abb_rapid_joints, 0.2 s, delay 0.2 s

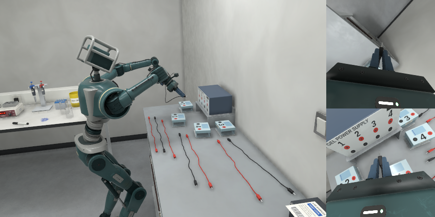R joints 114 5 -115 77 77 -90 -70, 596 -87 196, 52 -48 -71, -68 -74 1, 11. L joints 103 35 -97 54 89 -81 -60, 661 320 193, 31 5 -95, 93 17 32, 11. Torso joints 366. Base. Camera -401 -1605 765, 45 82 -34, 86 -50 -6
T_ROB_R: MoveAbsJ [114.2,4.9,-115.5,76.5,76.9,-89.7,-69.6], vmax, fine, tool0;
T_ROB_R: g_MoveTo 10.8;
T_ROB_L: MoveAbsJ [103.3,34.8,-96.6,54.4,89.3,-80.9,-60.0], vmax, fine, tool0;
T_ROB_L: g_MoveTo 10.8;
Set_torso [366.0];
Set_base [0.0,0.0,0.0];

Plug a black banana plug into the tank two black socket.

T_ROB_R: MoveAbsJ [106.6,9.0,-117.1,70.8,67.4,-69.9,-86.8], vmax, fine, tool0;
T_ROB_R: g_MoveTo 0.0;
T_ROB_L: g_MoveTo 0.3;
Set_base [0.1,0.1,0.0];
